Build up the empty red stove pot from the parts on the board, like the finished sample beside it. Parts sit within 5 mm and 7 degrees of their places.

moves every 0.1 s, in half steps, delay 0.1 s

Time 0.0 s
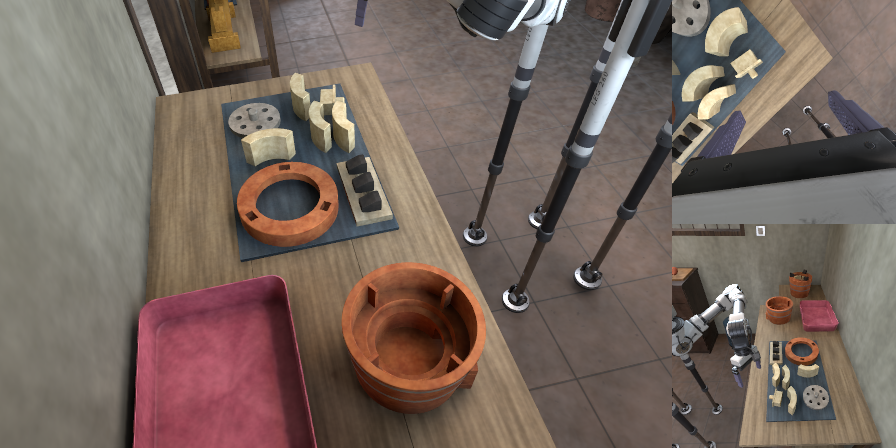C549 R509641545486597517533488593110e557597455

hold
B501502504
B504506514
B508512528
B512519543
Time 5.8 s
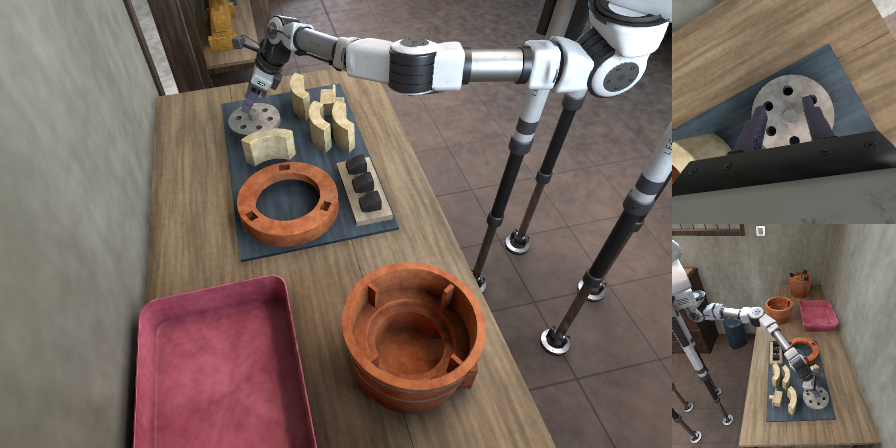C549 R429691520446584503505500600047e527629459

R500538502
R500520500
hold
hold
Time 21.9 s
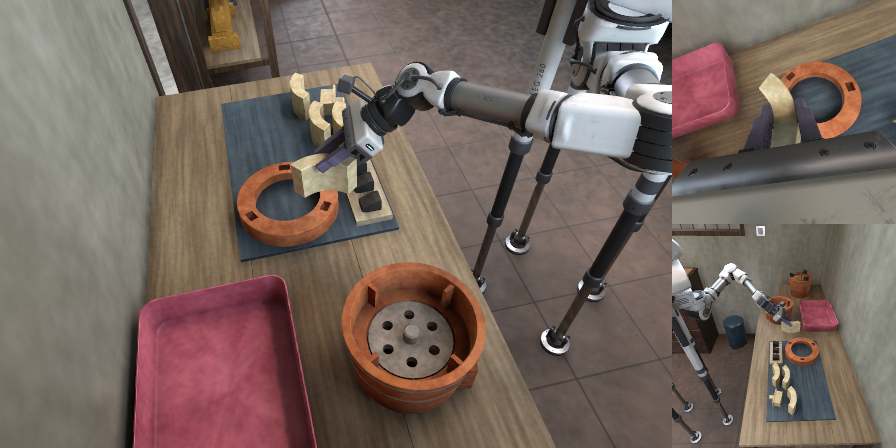C549 R485655422423564495494500600030e606600374

R558476408498506500500e613514489
R558476406498506500500e611500500
R558476406500506500500e604484512
R558474408500506500500e596490516
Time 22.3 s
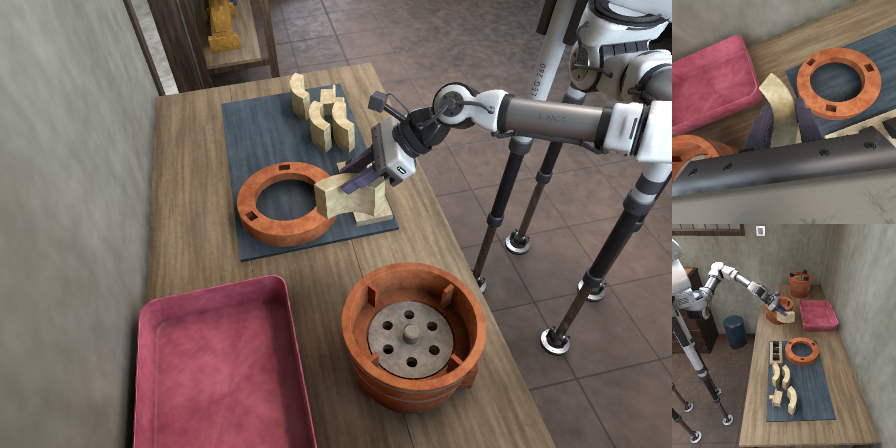C549 R497650403423564498498500600030e628600373

R558476408500506500500e590506515
R558478406499506502500e581524513
R556478408499506502500e572542509
R552482417500506500500
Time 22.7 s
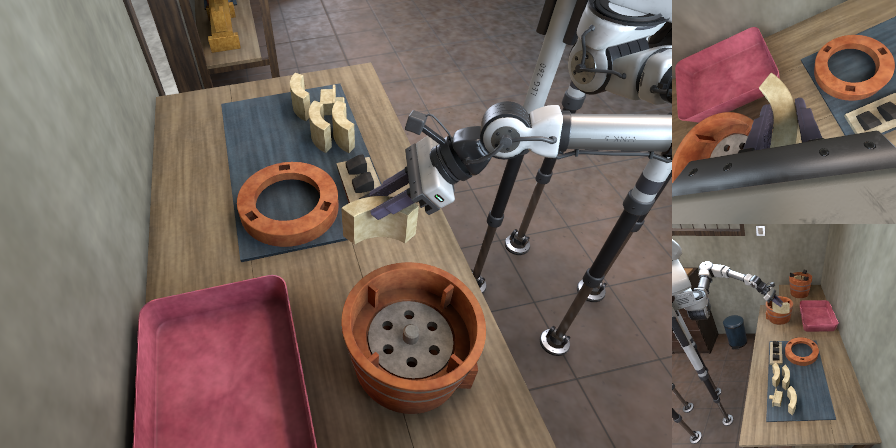C549 R509646384423564502502500600030e646604376

R546486427500506500500
R536494446
R524498463
R512500481
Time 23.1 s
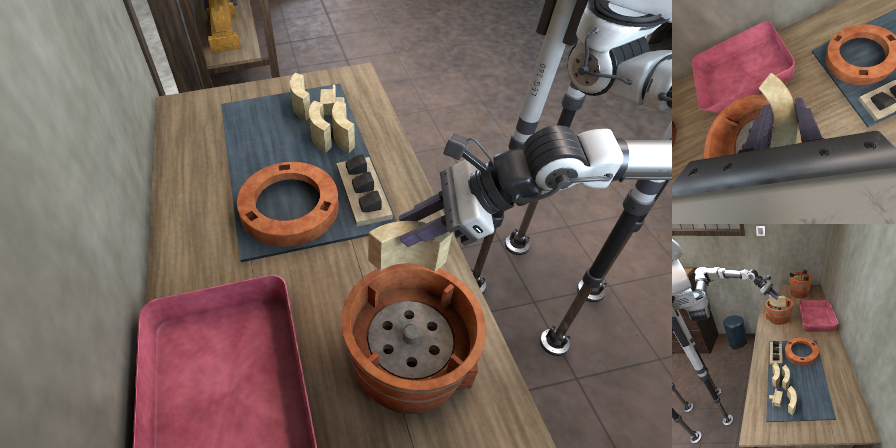C549 R518644371423563504505500600030e653613377

hold
hold
hold
R499512502500502498500
R496528501498502499500
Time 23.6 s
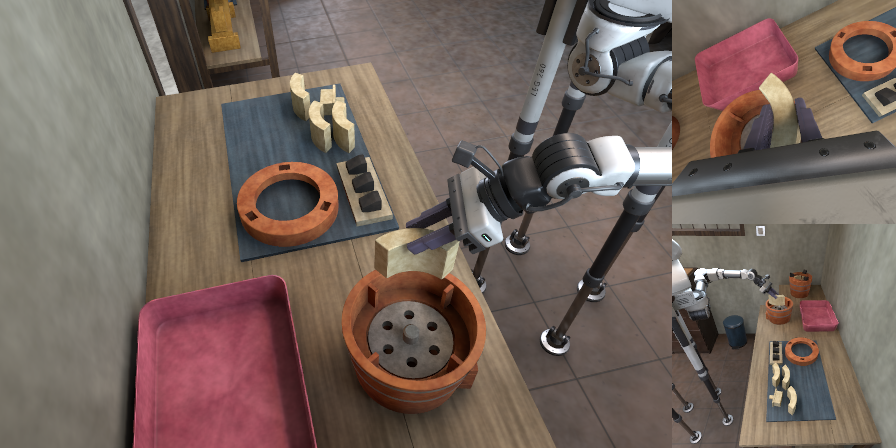C549 R518644369423564504505500600030e653613377

R496540501
R500544500
R502544501
R502544501
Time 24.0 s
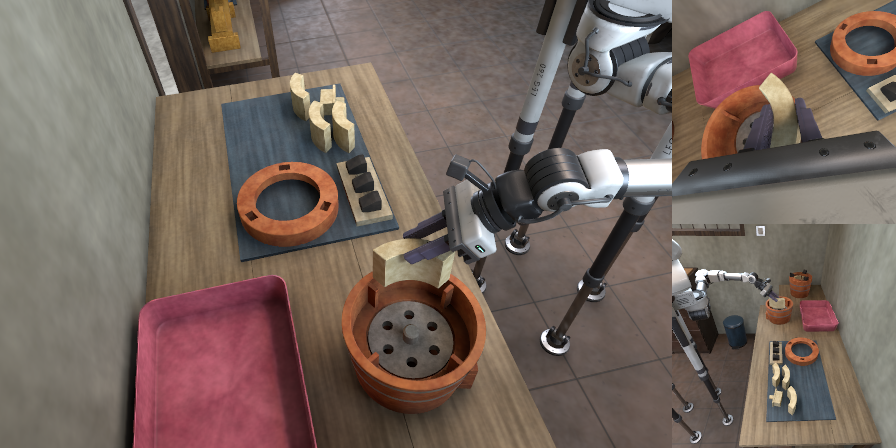C549 R518653369423564504506501600030e653617376

R500544500
R500546500
R502540500
R502534500
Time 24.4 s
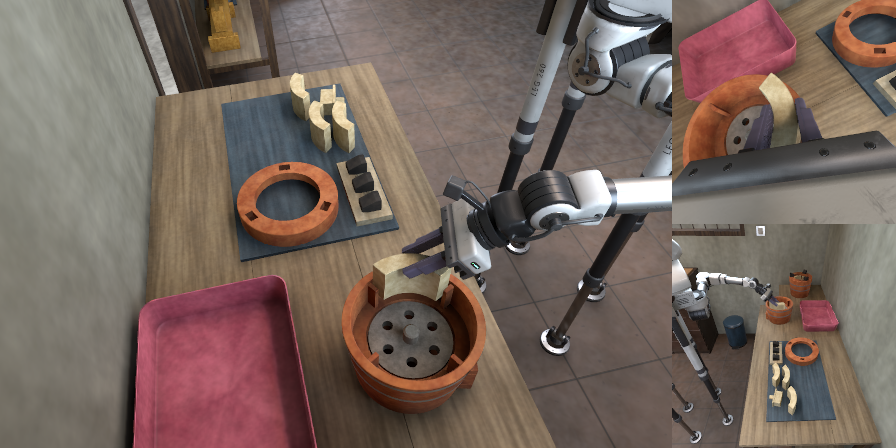C549 R518662369423564504506501600030e653621376

R502524500
R500518500
hold
R502502500
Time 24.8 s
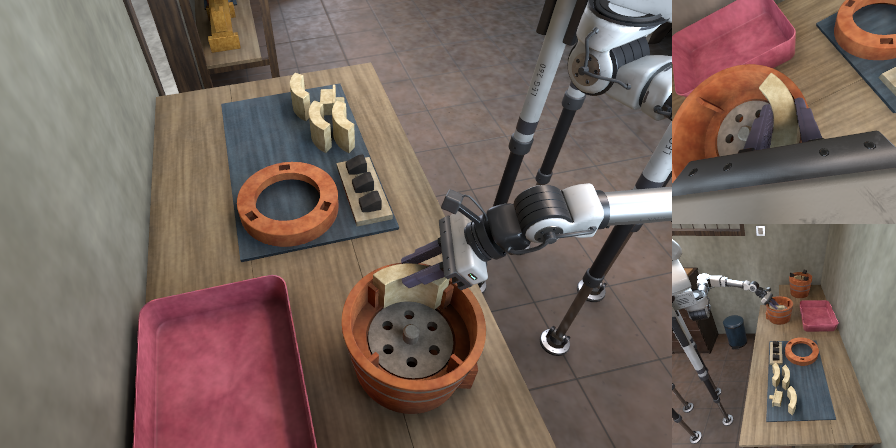C549 R518667369423564504506501600030e652623376

hold
hold
R500502500500500498510
hold
R500502500500500500500
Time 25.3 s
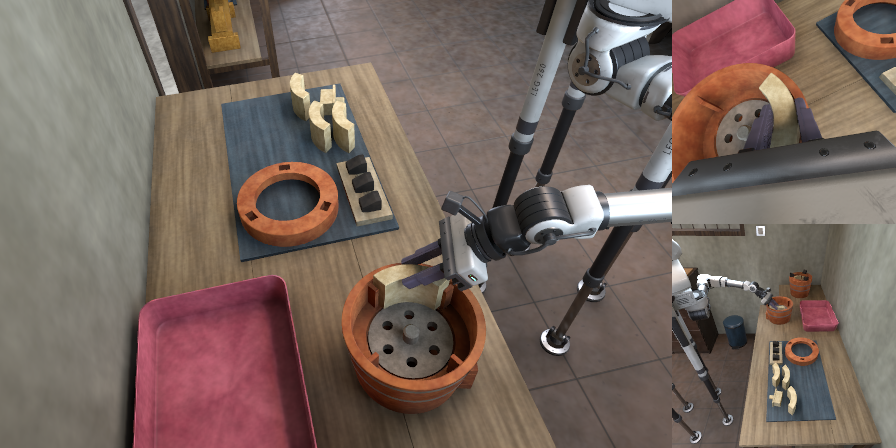C549 R518667369423564504506501600030e652623376

hold
hold
hold
R500492500
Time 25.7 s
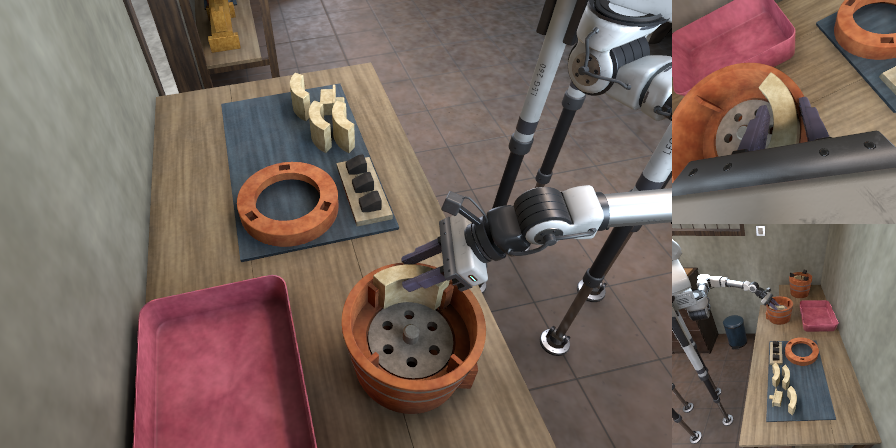C549 R518667369423564504506501600040e653623376

R500474500
R497460511500502500500
R492456529500508500500
R487466557500516500506
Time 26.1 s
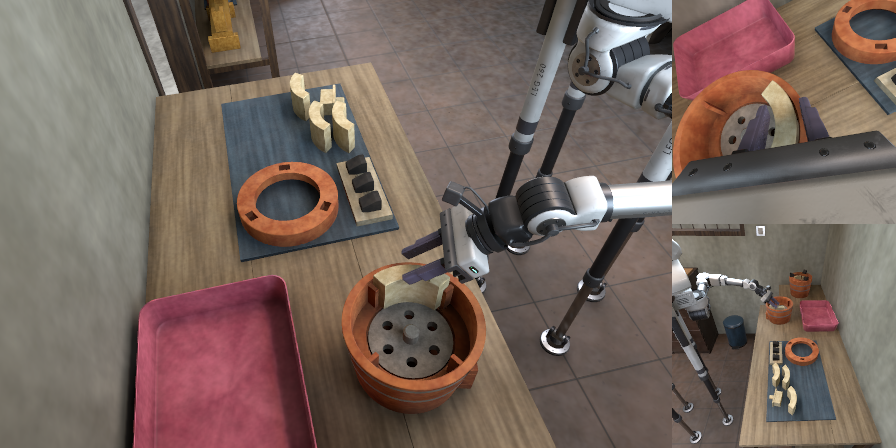C549 R517661372423564506508500600040e652620376

R481480583500522498500
R477494602500528498500
R475502611500532500500
R476508613500532500500
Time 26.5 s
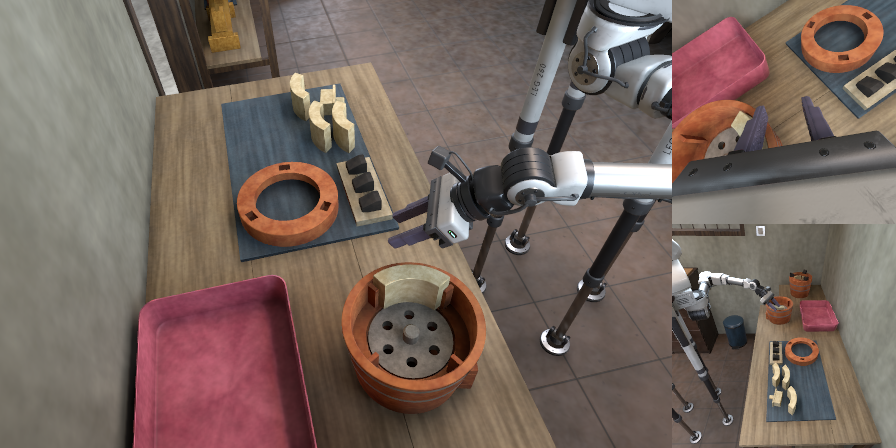C549 R513658391426565520527501596046e646620374

R474512615500532500500
R476514615500532500500
R476516613502530500500
R477516610500530498500
